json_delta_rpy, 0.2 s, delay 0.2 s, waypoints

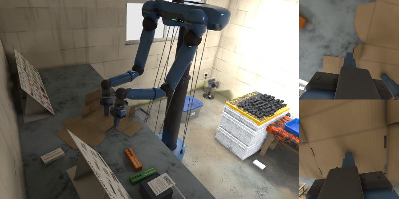R 521 -89 857, 13 21 -97, 26 -95 -17, 0. L 558 122 911, 21 4 -98, 27 -96 2, 0. Base. Camera 1040 1019 1739, -55 -66 -52, -79 60 8

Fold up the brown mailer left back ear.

{"right": {"position": {"x": 1.2, "y": -0.3, "z": -13.2}, "rotation": {"roll": 0.1, "pitch": 0.3, "yaw": 0.0}}, "left": {"position": {"x": 13.7, "y": -48.1, "z": -10.0}, "rotation": {"roll": -12.6, "pitch": -3.4, "yaw": 0.4}}, "base": {"forward": -0.1, "left": -0.1, "turn_left": 0.0}}
